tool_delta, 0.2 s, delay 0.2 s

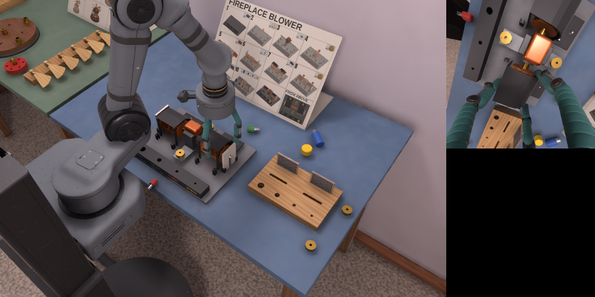R -44 859 759, -1 100 1, -49 -1 87, 88. Base. Camera 940, -3 76 65, 100 3 0

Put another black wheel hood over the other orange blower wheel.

R500500509500500500488
